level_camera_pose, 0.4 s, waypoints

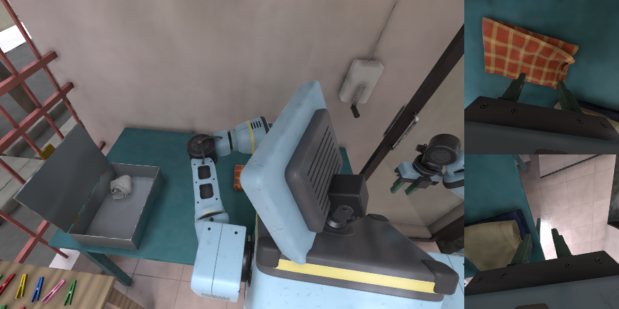R 605 666 449, 0 100 0, 99 0 -13, 40. L 194 747 609, -6 100 0, 100 6 -5, 62. Base. Camera 1569, 1 74 68, 100 -2 0
R651666362500600500599500487040 L549687402494600500600506495062 B500500500

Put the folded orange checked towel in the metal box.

L563701404492600501600508496062
